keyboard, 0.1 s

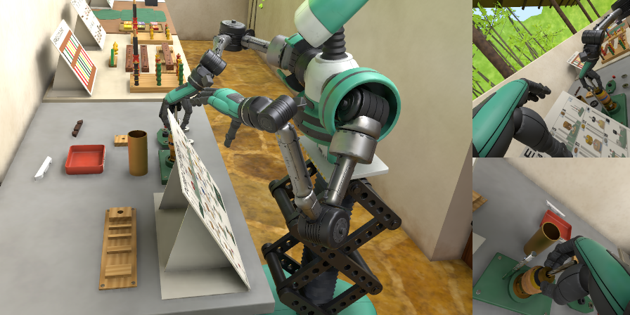R -144 565 1278, 0 100 -1, -100 0 -9, 22, tips 15 29 124, 24 66 125, 6 66 125, -10 43 56, -22 42 51. L -19 419 982, -40 80 45, 53 60 -60, 96, tips 15 12 123, 21 -106 124, 4 -106 125, -13 -107 122, -28 -104 102. Base. Camera 1536, 3 46 89, 100 -7 0

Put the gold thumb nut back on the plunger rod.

R> thumb -1 -3 1 index 0 2 1 middle 0 2 1
